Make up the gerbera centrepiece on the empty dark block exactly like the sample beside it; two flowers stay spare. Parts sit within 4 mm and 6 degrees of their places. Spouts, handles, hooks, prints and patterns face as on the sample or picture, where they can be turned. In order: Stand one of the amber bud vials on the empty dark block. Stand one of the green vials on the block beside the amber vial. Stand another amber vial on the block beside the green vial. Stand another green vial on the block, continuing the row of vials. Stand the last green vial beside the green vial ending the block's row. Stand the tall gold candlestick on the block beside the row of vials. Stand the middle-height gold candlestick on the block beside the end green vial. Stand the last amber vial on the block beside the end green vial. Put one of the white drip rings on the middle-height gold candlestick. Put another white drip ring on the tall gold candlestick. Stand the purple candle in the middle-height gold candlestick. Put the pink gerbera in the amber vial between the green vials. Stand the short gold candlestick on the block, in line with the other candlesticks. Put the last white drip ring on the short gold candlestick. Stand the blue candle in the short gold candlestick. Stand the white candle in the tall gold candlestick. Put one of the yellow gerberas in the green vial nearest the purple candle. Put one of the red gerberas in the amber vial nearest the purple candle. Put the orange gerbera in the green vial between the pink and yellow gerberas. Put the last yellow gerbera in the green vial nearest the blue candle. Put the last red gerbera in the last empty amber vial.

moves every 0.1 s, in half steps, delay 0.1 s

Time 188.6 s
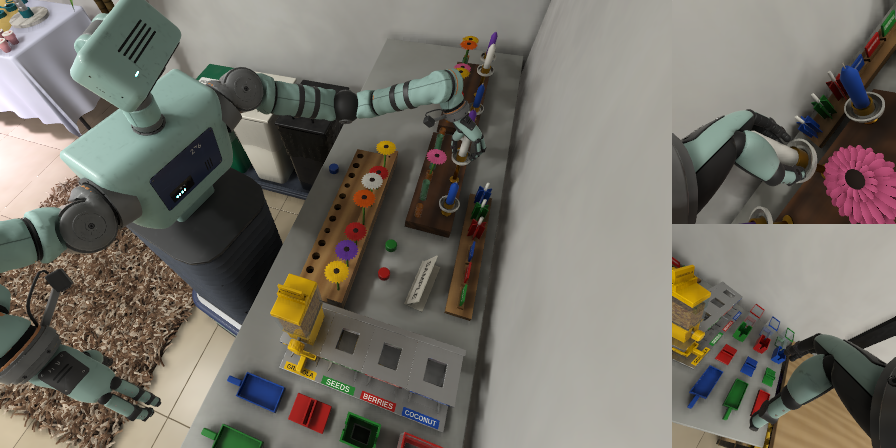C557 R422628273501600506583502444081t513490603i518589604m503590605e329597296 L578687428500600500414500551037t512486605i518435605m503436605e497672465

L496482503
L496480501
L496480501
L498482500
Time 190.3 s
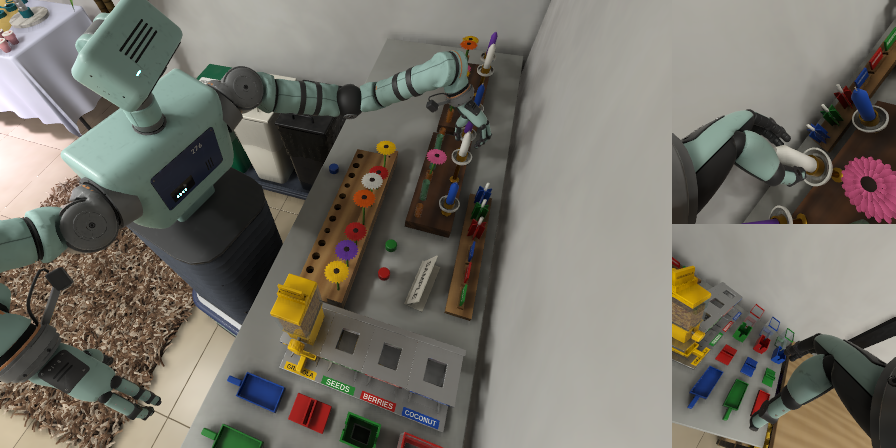C557 R421628273501600506583502444081t513490603i518589604m503590605e329597297 L578670428500600500414500551039t512487605i518435605m503435605e500664463

L496408501
L489416496
L482436493
L471470487
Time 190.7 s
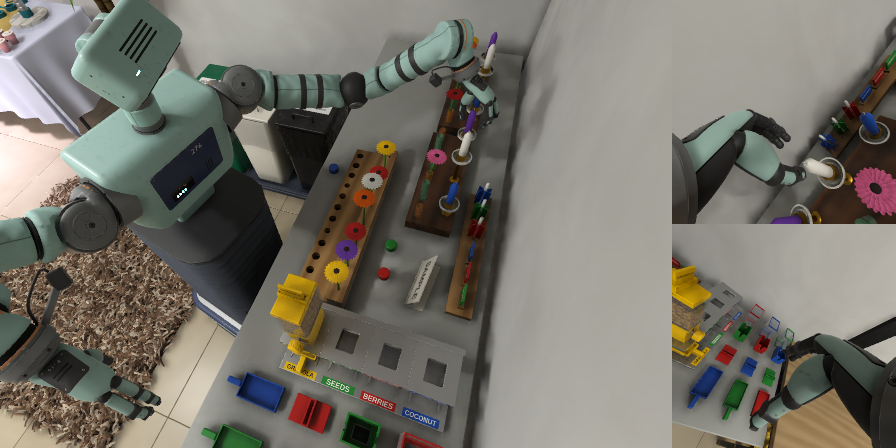C557 R421628273501600506583502444081t513490603i518589604m503590605e329597297 L577655427500600500414500551039t512487605i518435605m503435605e503655462

L462504481
L455538476
L451564474e478566512
L453572474e473568509
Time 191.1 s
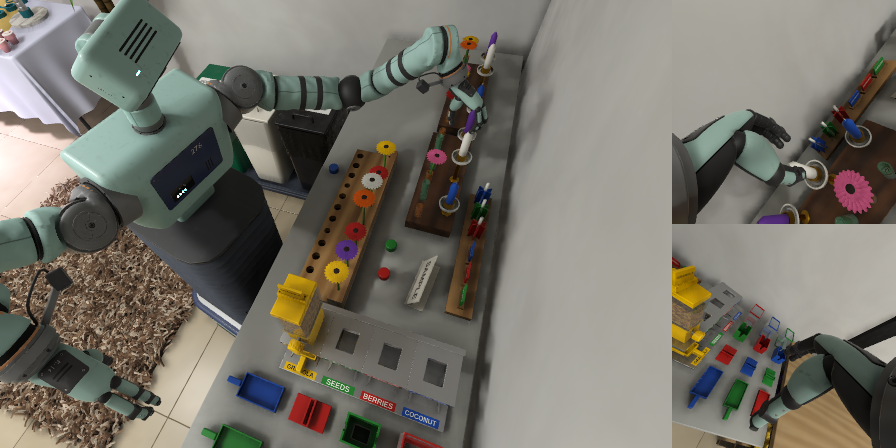C557 R421628273501600506583502444081t513490603i518589604m503590605e329597297 L566665421500600500414500551039t512487605i518435605m503435605e500664465

L457566477e473558509
L464554482
L473540487
L487518494
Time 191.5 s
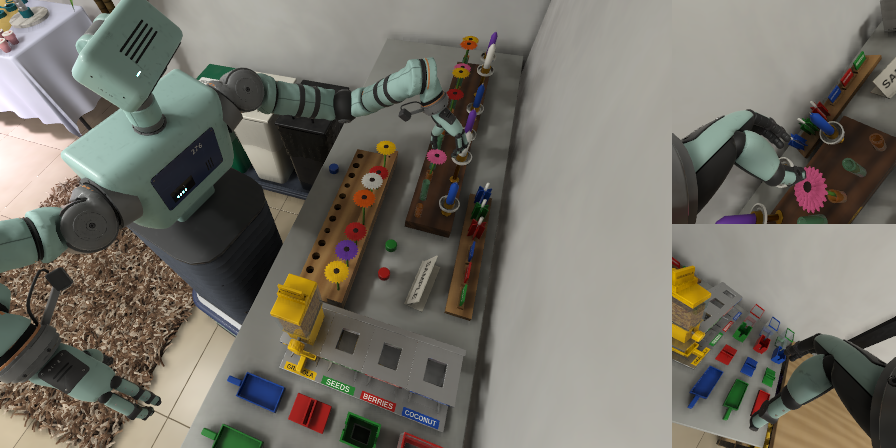C557 R421628273501600506583502444081t513490603i518589604m503590605e329597297 L560675418500600500414500551039t512487605i518435605m503435605e495674467

L496504499
hold
hold
B500501500
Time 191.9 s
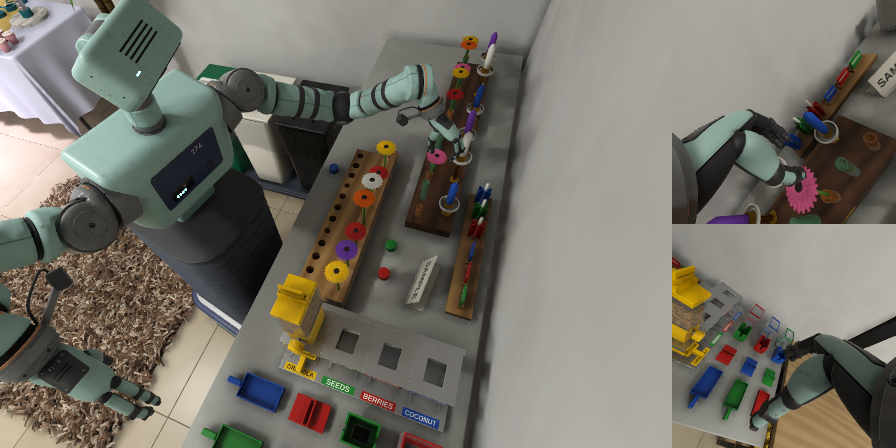C557 R421628273501600506583502444081t513490603i518589604m503590605e329597297 L560676417500600500414500551039t512487605i518435605m503435605e494675467

B497506503
B493517509
B488529515
B484539520
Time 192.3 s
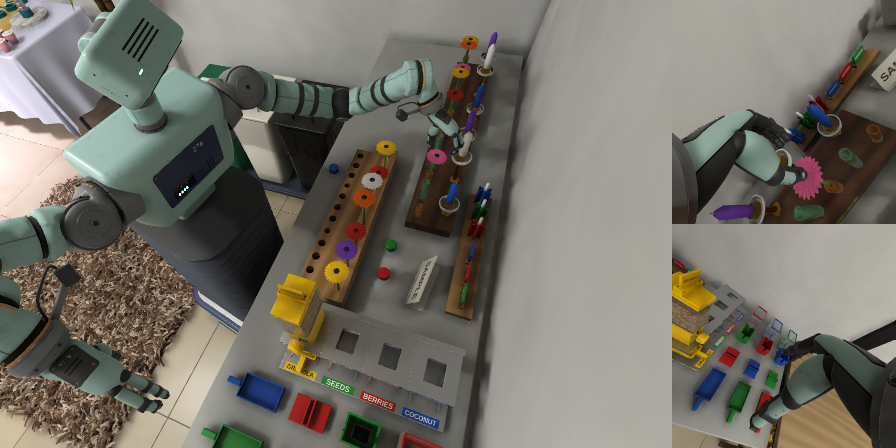C557 R427629283501600506585502447081t513490603i518589604m503590605e333597303 L561676432500600501413500548039t512487605i518435605m503435605e494675478

B480547525
B477554528
B476557529
B476557529
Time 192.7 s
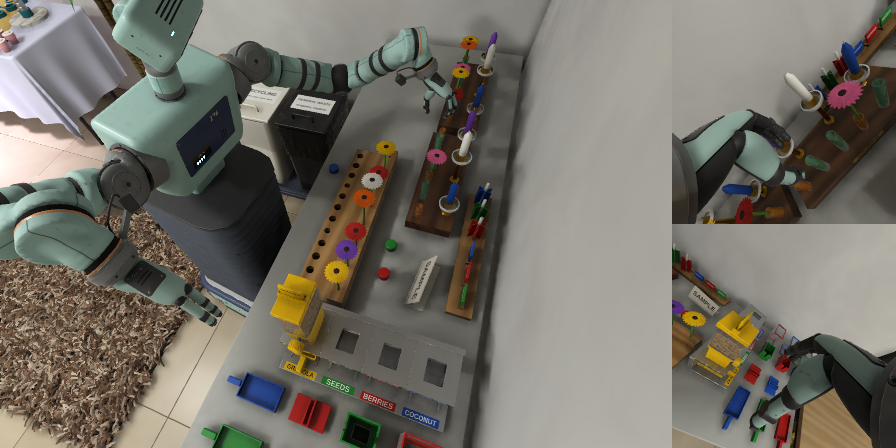C557 R442628314501600506589502454081t513490603i518589604m503590605e346597324 L562676474500600500409500541039t512487605i518435605m503435605e492675511

B477554529
B479549527
B482542522
L496494494 B486533517
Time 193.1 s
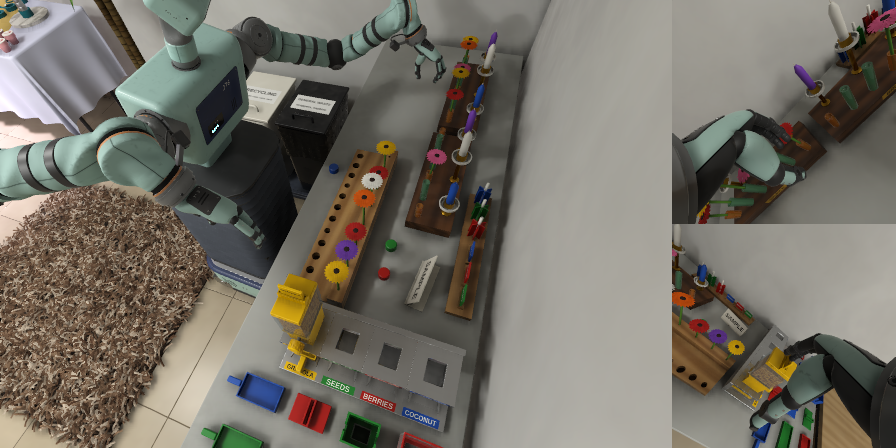C557 R452628339500600505592502460081t513490603i518589604m503590605e357597344 L561676507500600499406500535039t512487605i518435605m503435605e487675543

B490523512
B496511506
hold
hold
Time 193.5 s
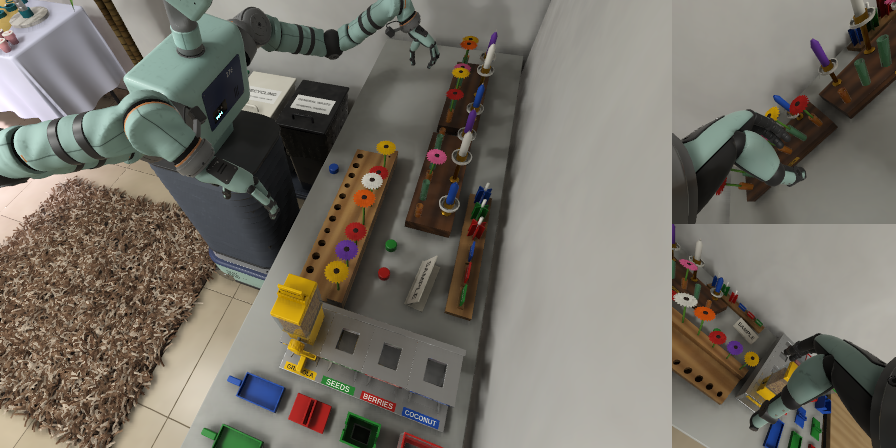C557 R455628347500600505593502462081t513490603i518589604m503590605e360597350 L559676517500600500405500532039t512487605i518435605m503435605e486675552

hold
hold
hold
hold
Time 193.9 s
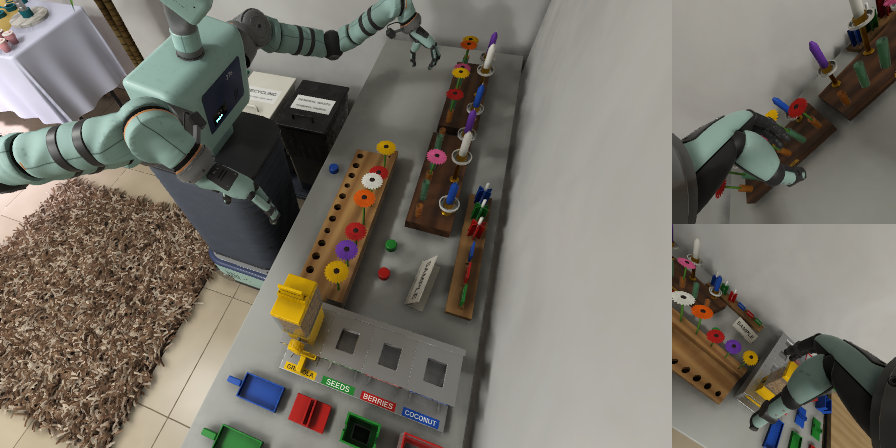C557 R454628346500600506593502462081t513490603i518589604m503590605e359597350 L559676516500600500405500532039t512487605i518435605m503435605e485675552

hold
hold
hold
hold
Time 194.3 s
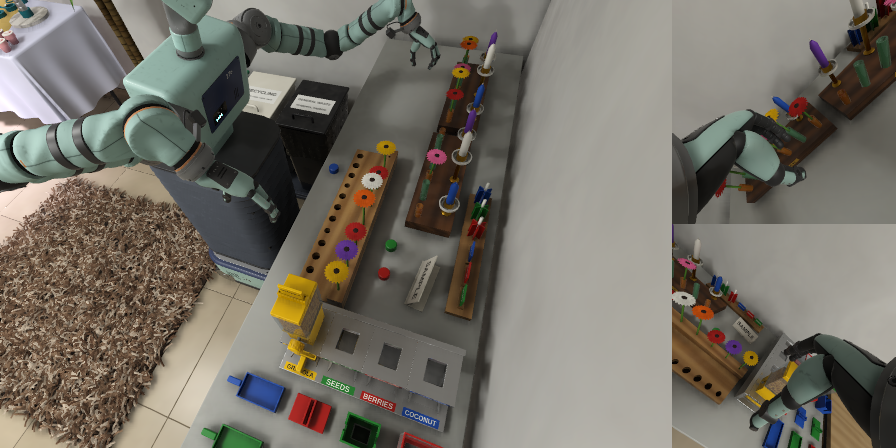C557 R455628346500600506593502462081t513490603i518589604m503590605e359597350 L560676516500600500405500532039t512487605i518435605m503435605e486675552

E486496
E459490
E429483
E411478
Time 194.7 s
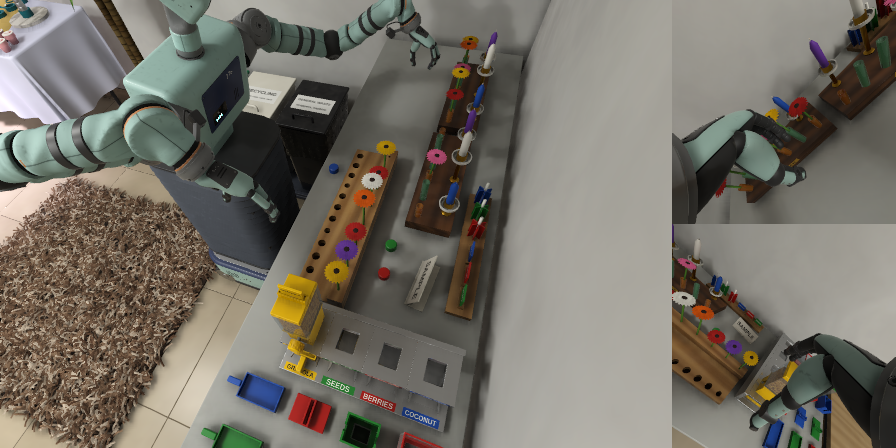C557 R454628346500600506593502462081t513490603i518589604m503590605e359597350 L560676516500600500405500532039t512487605i518435605m503435605e486675552

E414479
E438485
hold
hold
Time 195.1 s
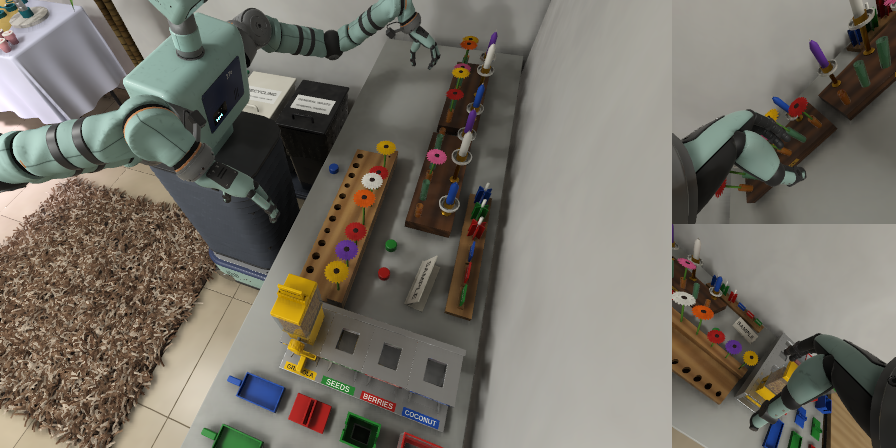C557 R454628346500600506593502462081t513490603i518589604m503590605e359597350 L559676516500600500405500532039t512487605i518435605m503435605e486675552

hold
hold
hold
hold
L488492483493494499500t500498500i499501500m500501500
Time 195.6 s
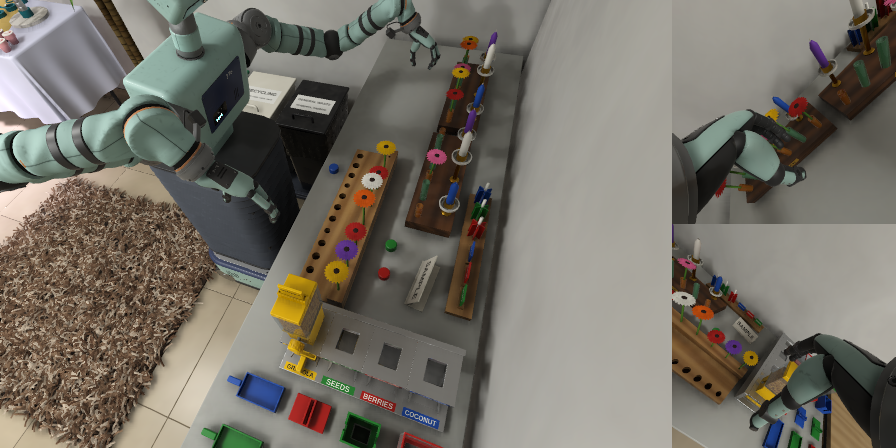C557 R454628346500600506593502462081t513490603i518589604m503590605e359597350 L560676516500600500405500532039t512487605i518435605m503435605e486675552

L475488463487488499500i499500500
L464486444481482497500t501494499i500503500m500502500
L457482429477476497500t500497500i500502500m500502500e496522482
L454480422473474499500t500497500m500501500e499522474
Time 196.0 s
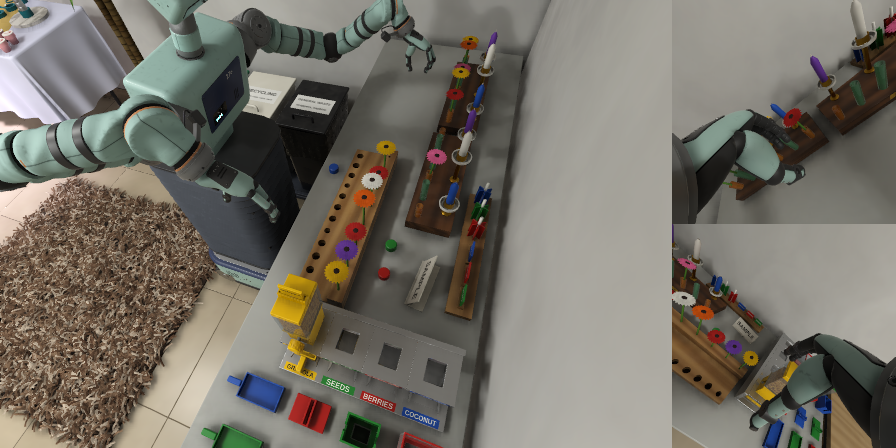C557 R454628346500600506593502462081t513490603i518589604m503590605e359597350 L552673502503599484401505516032t513482604i518438605m503437605e484678550

L453480420472474497500t500492498i500505499m500503499e501520473
L451482421472474497500t500499500i500501500m500501500e502518471
L452482423472474497500t500495499i500503500m500502500e503518463
L452482423473476499500t500503501i500500501e507516457
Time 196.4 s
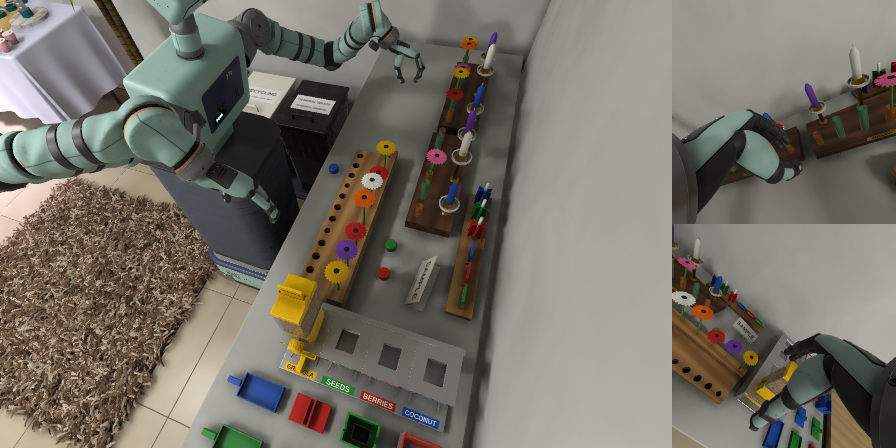C557 R454628346500600506593502462081t513490603i518589604m503590605e359597350 L543670486510594468400509497027t513479604i518440605m503438605e485682543

L451484421471476500500e506516451
L451486421471474498500m500501500e505518443
L451488421472474497500e501520434
L452494423472474497500
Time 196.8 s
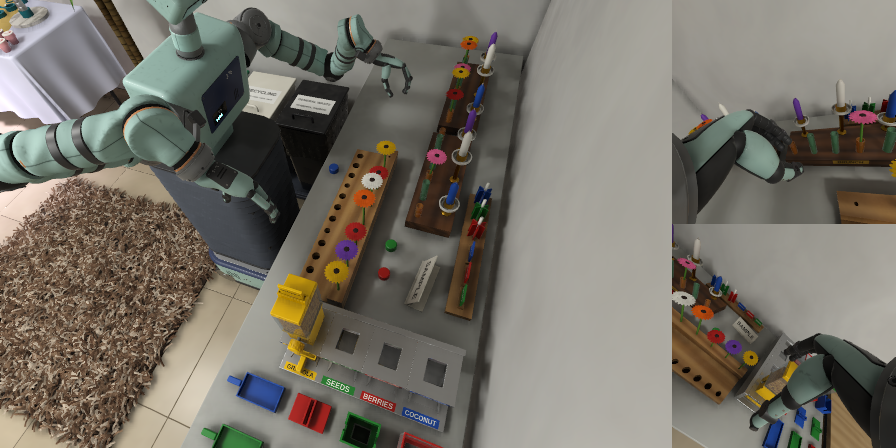C557 R454628346500600506593502462081t513490603i518589604m503590605e359597350 L533667468519586452403508476028t513481605i518440606m503440605e486686531

L451500421472474497500
L451516421473474499500
L453530425473476499500
L462554440478480499500e457542469
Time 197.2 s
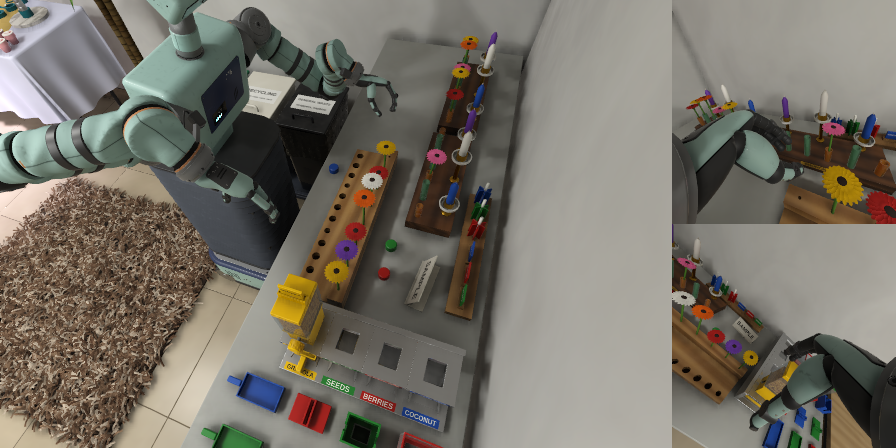C557 R454628346500600506593502462081t513490603i518589604m503590605e359597350 L522672448532573440411502455028t513481605i518440606m503440605e480694515

L475576459484486498500e453542497
L489582476e460534518
L499574487497498499500e481516531
L506554489
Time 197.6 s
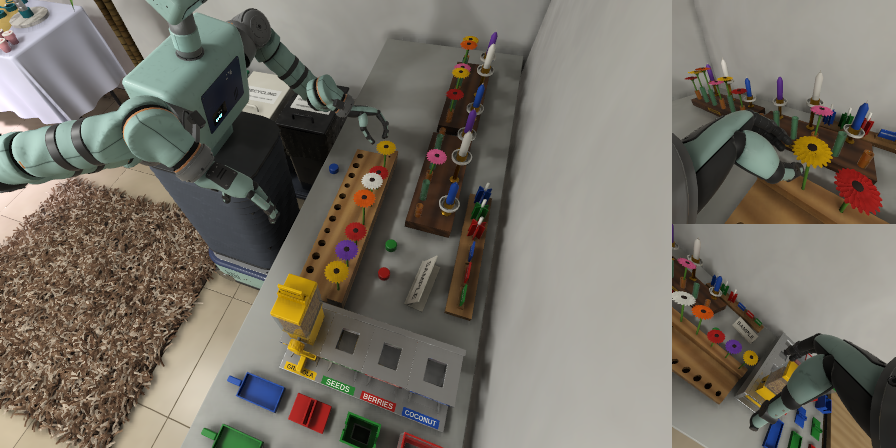C557 R454628346500600506593502462081t513490603i518589604m503590605e359597350 L520687442536569438413501450028t513481605i518440606m503440605e472701517

L508532488
L506514493
hold
hold
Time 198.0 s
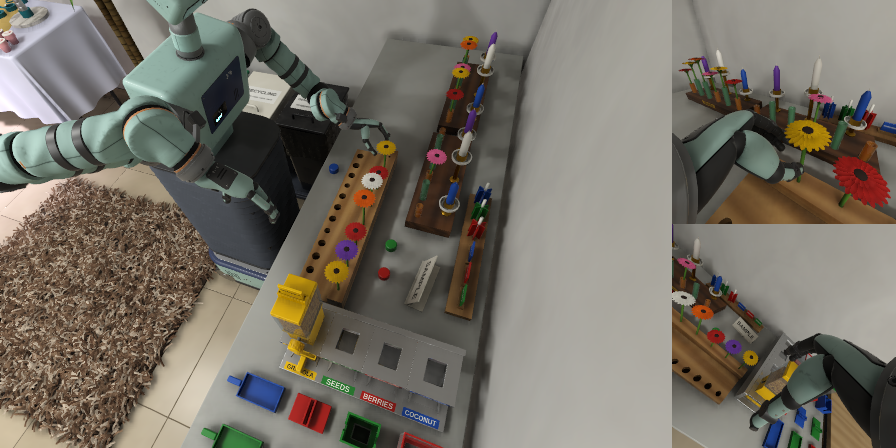C557 R454628346500600506593502462081t513490603i518589604m503590605e359597350 L521692440536569438413500450028t513481605i518440606m503440605e473701518

hold
L499496503
hold
L500496504
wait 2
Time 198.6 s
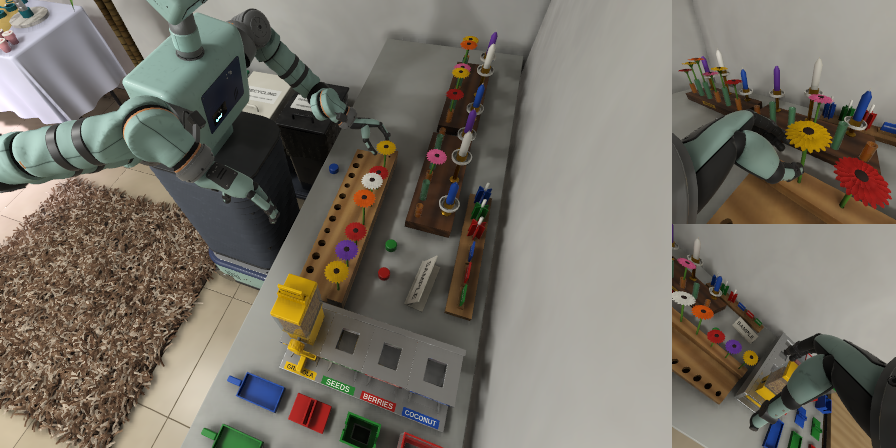C557 R454628346500600506593502462081t513490603i518589604m503590605e359597350 L521692440536570438413500450028t513481605i518440606m503440605e473701518

hold
L503504497t500494500i500506500m500505500
L508510490499500503500
L509514487i500507500m500505500
L508514488t500495500i500507500m500505500
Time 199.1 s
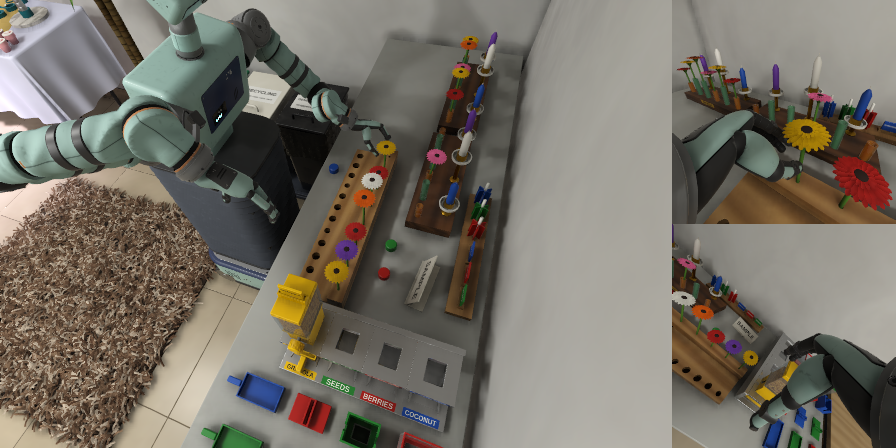C557 R454628346500600506593502462081t513490603i518589604m503590605e359597350 L523694439535570438413499450019t513476605i518445606m503444605e473700518

L506512489500500500500t500495500i500507500m500505500
L506510489t500495500i500507499m500505500
Lt500495500i500507499m500505500
L500500500t500495500i500506500m500505500
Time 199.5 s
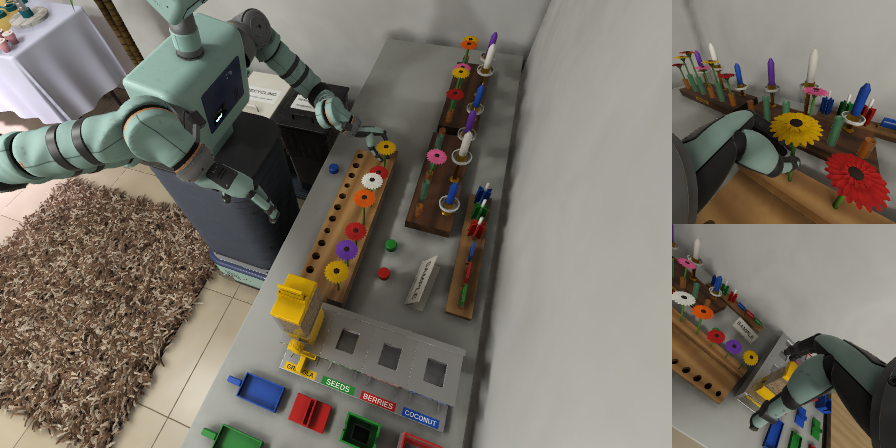C557 R454628346500600506593502462081t513490603i518589604m503590605e359597350 L524697436535570438413499450006t513471605i518453605m503450605e474700516

Lt500495500m500505500
Lt500500499i500500499m500505500
Lt500497499i500503499m500501500
L499494503t500493498i499505498m500500499e507494501
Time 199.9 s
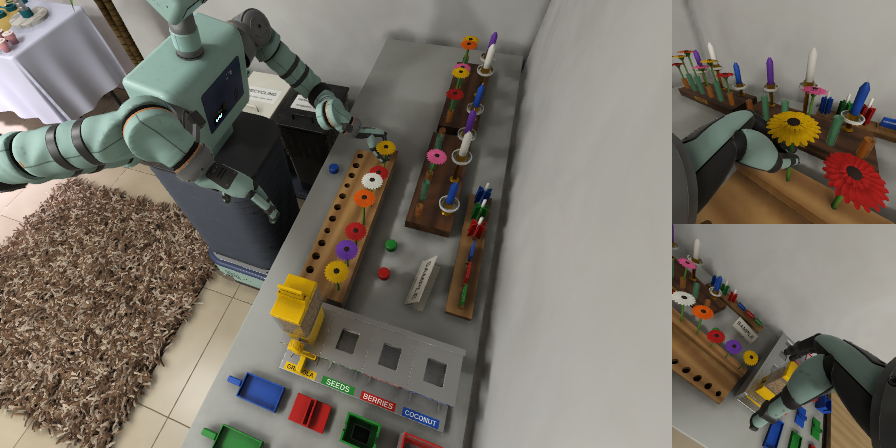C557 R454628346500600506593502462081t513490603i518589604m503590605e359597350 L524697436535570438413499450001t513470605i518456606m503455606e474700516

L499482503e509494496
L499468503t500494498e506494489
L499460503i500504499e505494482
L499454503e506492480
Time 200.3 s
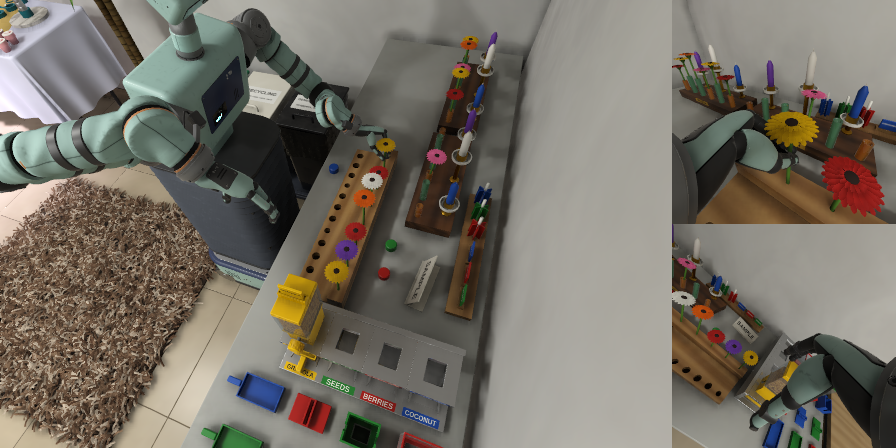C557 R454628346500600506593502462081t513490603i518589604m503590605e359597350 L524692436535570438413499450000t513468605i517456606m503454605e475699514

L499446503e507492473
L501434502e510488463
L515420509500494500500e514480452
L531410519500488500500e518470443
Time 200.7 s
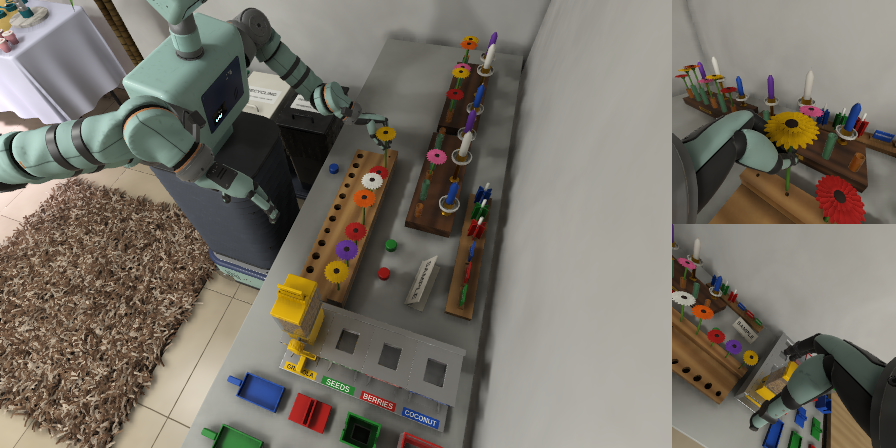C557 R454628346500600506593502462081t513490603i518589604m503590605e359597350 L526678436536570438414499449000t512468604i518457606m503454605e477696506

L550414528503482501500e525462449
L567426536503476501500t501495499m500502500e532454459
L576436542503472501500e538450472
L581446544503470501500m500502499e541448484
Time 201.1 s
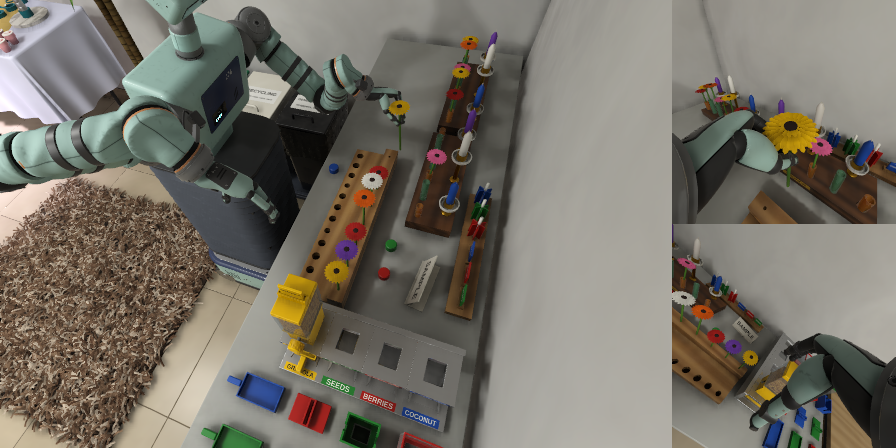C557 R454628346500600506593502462081t513490603i518589604m503590605e359597350 L538663442543572445422499438000t512468605i518457606m503454605e483686497

L585454547503468501500
L588464548502468499500e532448492
L584484545502470499500
L578508542503472501500
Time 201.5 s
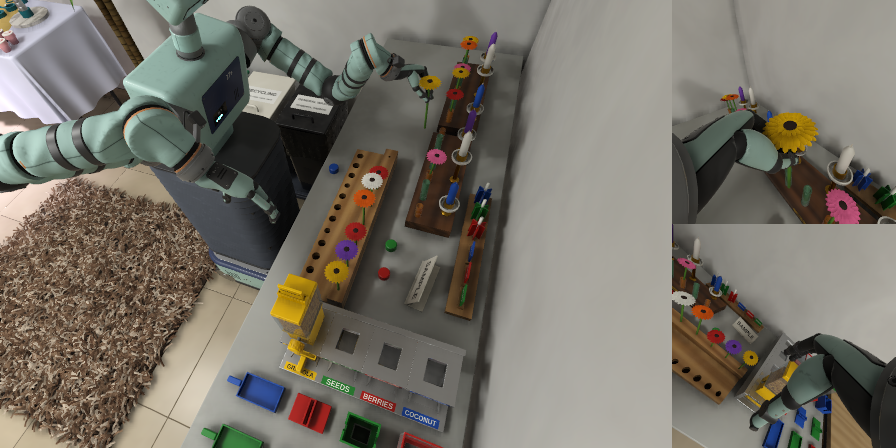C557 R454628346500600506593502462081t513490603i518589604m503590605e359597350 L557655452552574457438499422000t513468605i518457606m503454605e490676495

L559536533502478499500
L537554523501486497500
L517552514
L505538506500498500500
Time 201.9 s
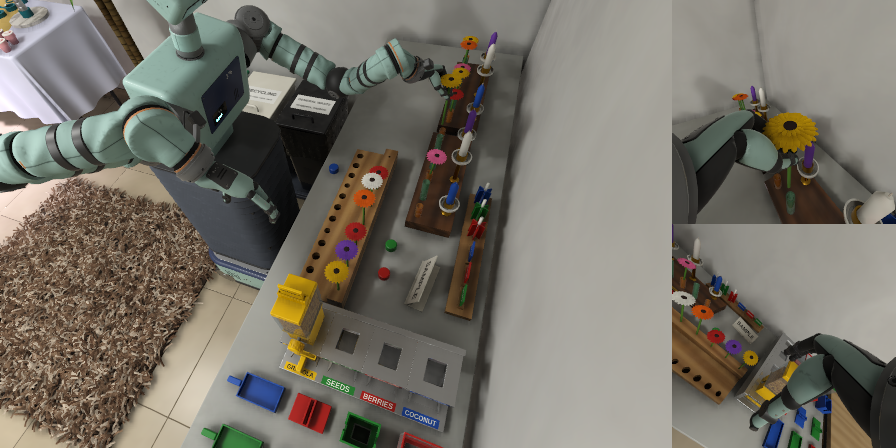C557 R455628346500600506593502462081t513490603i518589604m503590605e359597350 L569665458558574466449500414000t513468605i518457606m503454605e492676499

L500518504
Le503498507
hold
hold
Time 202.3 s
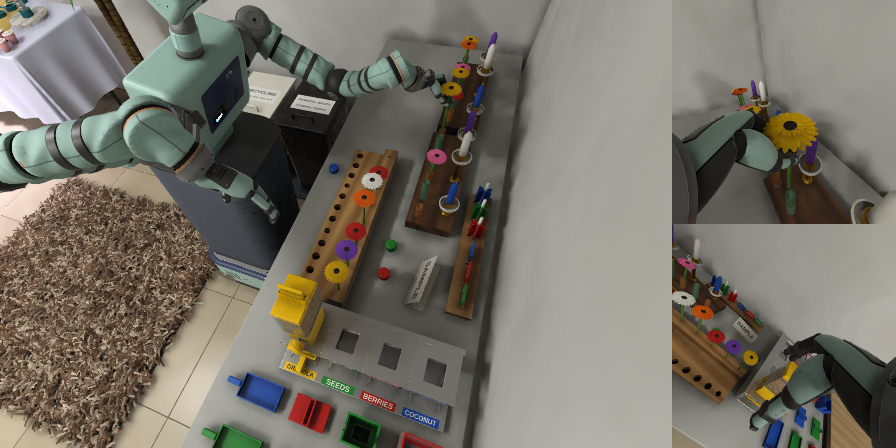C557 R454628346500600506593502462081t513490603i518589604m503590605e359597350 L569668458558574466449500414000t513468605i518457606m503454605e491677501

L499498503496500502500
L499500503494500505500
L501502502493500508500
L501502502493500508500
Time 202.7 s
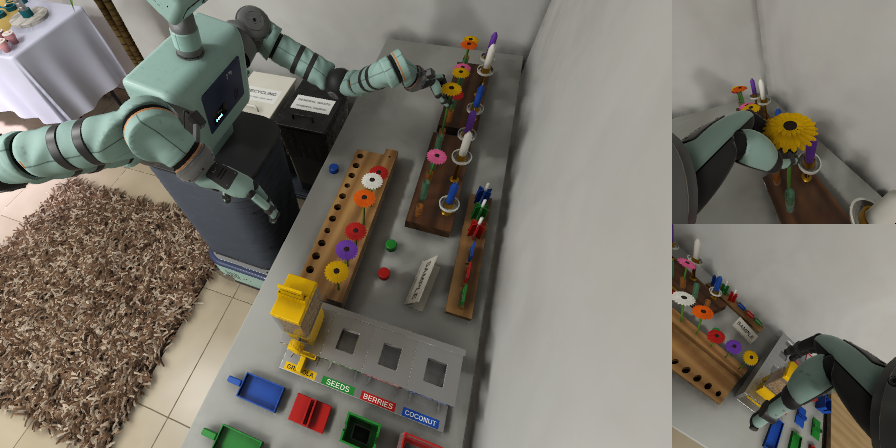C557 R454628346500600506593502462081t513490603i518589604m503590605e359597350 L569668458556575464450496414000t513468605i518457606m503454605e491676500

L499514503
L499530503498500501500
L499542503
L499548503
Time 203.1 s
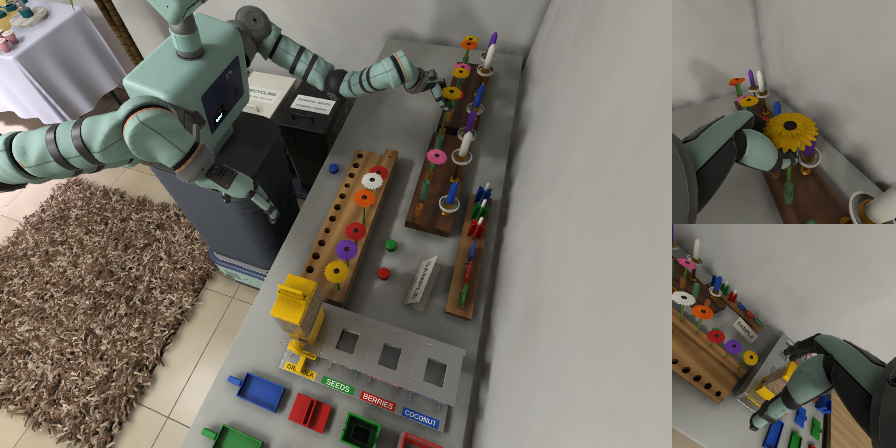C557 R454628346500600506593502462081t513490603i518589604m503590605e359597350 L569675458554575462450492414000t513468605i518457606m503454605e490679501

L499550503e495516518
L499552503e496514520
L497550503e494514516
L497548503e492514512
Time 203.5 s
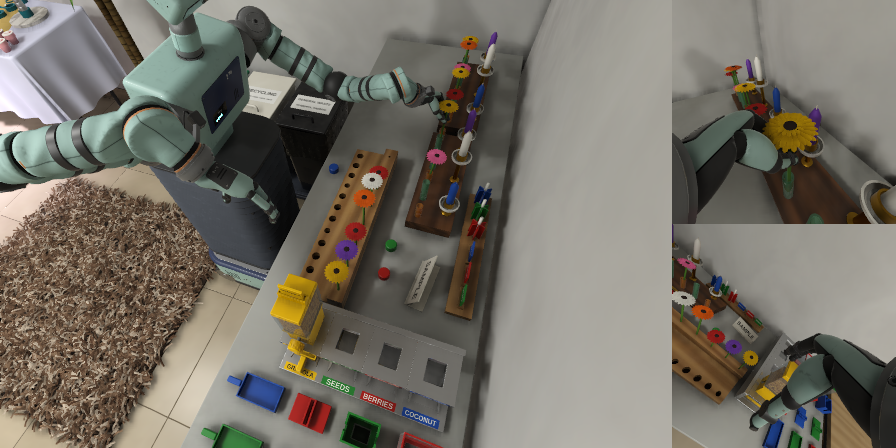C557 R454628346500600506593502462081t513490603i518589604m503590605e359597350 L569687458554575462450492414000t513468605i518457606m503454605e488683505

L499538503e495510509
L499528503
L499514503
hold
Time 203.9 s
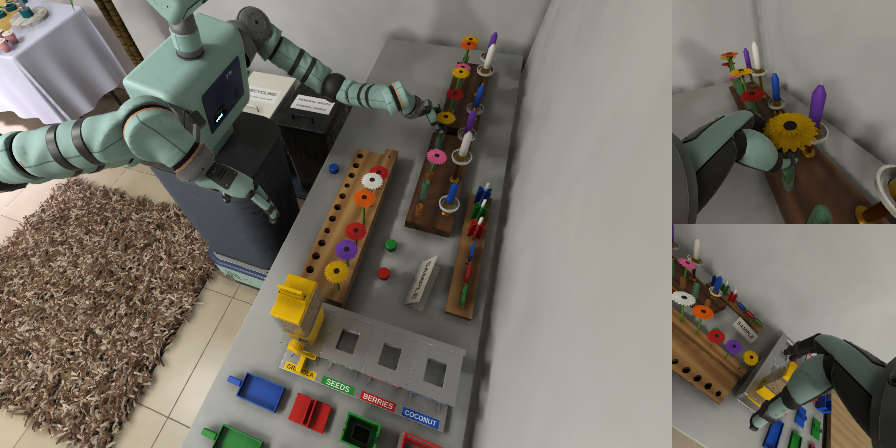C557 R454628346500600506593502462081t513490603i518589604m503590605e359597350 L569694458554575462450492414000t513468605i518457606m503455605e487685506

hold
L498498501t500497499i500502499m501500500
Lt499500500i500501500m500500501
Lt500501500i500499500m500499500
Lt500502500i500498500m499498500
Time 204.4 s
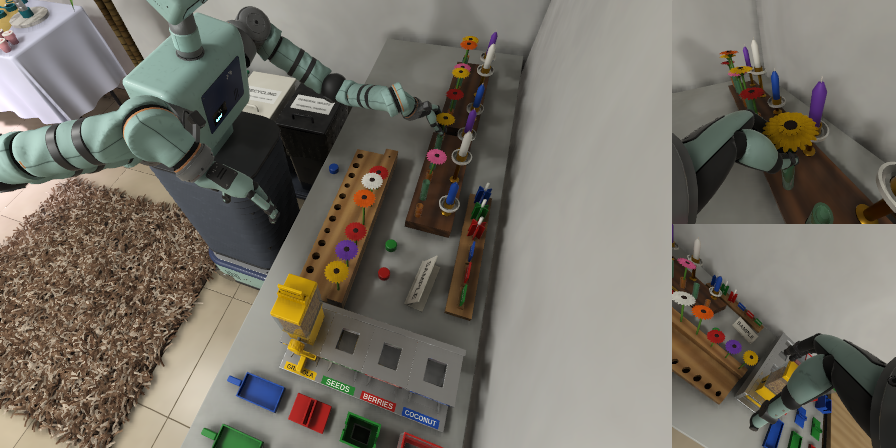C557 R454628346500600506593502462081t513490603i518589604m503590605e359597350 L569694458554575462450492414001t513469605i518456606m503454605e487685506

Lt500502500i500497500m500497500
Lt500502500i500493501m500497500
Lt500508499i500487499m500492500
L497496503t500513499i500481499m500487500
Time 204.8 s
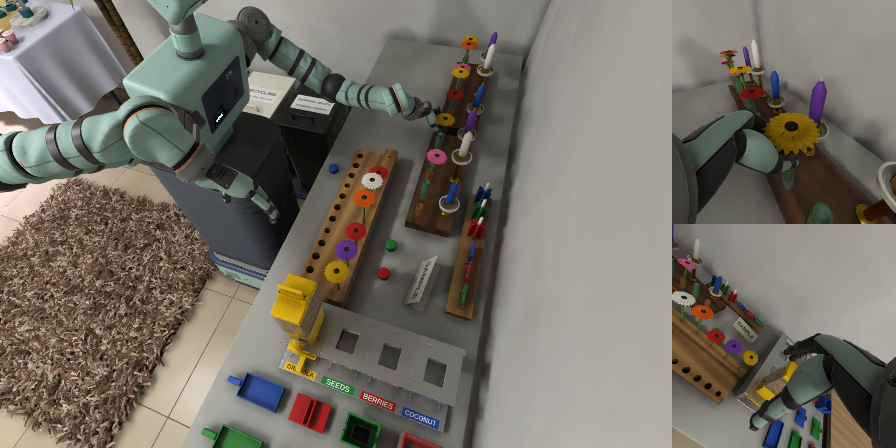C557 R454628346500600506593502462081t513490603i518589604m503590605e359597350 L569694458554575462450492414013t513475605i518450606m503448605e487685506

L487490510t500510499i500484499m500490500
L477486517t500505500i500492499
L470484522i500499500
L469480523
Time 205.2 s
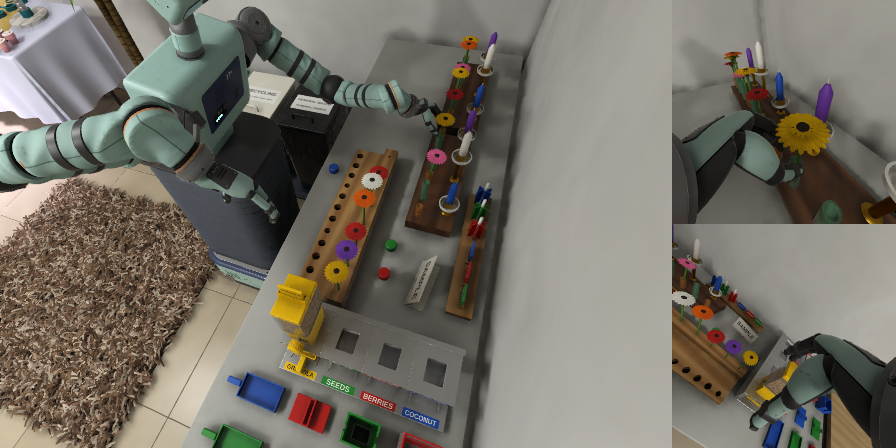C557 R454628346500600506593502462081t513490603i518589604m503590605e359597350 L564691461554575462450492414030t513482604i518439605m503440605e485688508

L470466522
L475448518e499500494
L482424508
L484408498500502500500e507478447
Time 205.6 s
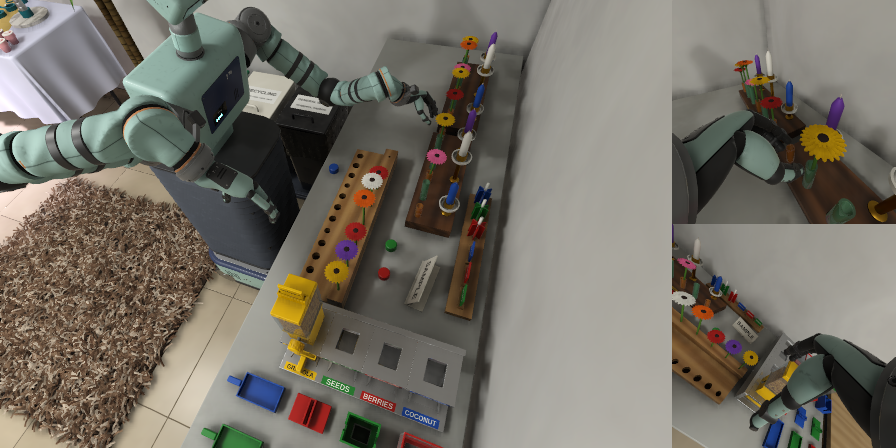C557 R454628346500600506593502462081t513490603i518589604m503590605e359597350 L559678464553575461449492414029t513482604i518440605m503440605e484689506

L471414480499508498500
L453432464500516496500
L435460453500520496500
L422484443499524494500
